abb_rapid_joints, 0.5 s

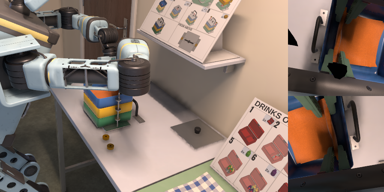R joints 123 44 -97 113 96 -81 -21, 463 -168 139, 0 10 -100, 100 -2 0, 11. L joints 118 13 -91 95 -86 67 -9, 464 -79 142, -1 -37 -93, -100 2 0, 14. Torso joints 406. Base. Camera -88 -1098 711, 51 72 -48, 84 -54 9
T_ROB_R: MoveAbsJ [123.3,44.3,-96.6,113.1,95.5,-81.0,-20.6], vmax, fine, tool0;
T_ROB_R: g_MoveTo 11.0;
T_ROB_L: MoveAbsJ [117.6,13.1,-91.5,95.5,-85.8,67.1,-9.4], vmax, fine, tool0;
T_ROB_L: g_MoveTo 14.4;
Set_torso [405.9];
Set_base [0.0,0.0,0.0];

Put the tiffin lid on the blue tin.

T_ROB_R: MoveAbsJ [124.8,44.4,-95.4,113.1,97.3,-82.7,-20.6], vmax, fine, tool0;
T_ROB_R: g_MoveTo 22.1;
T_ROB_L: MoveAbsJ [119.0,13.1,-90.2,95.6,-84.4,68.5,-9.3], vmax, fine, tool0;
T_ROB_L: g_MoveTo 22.3;
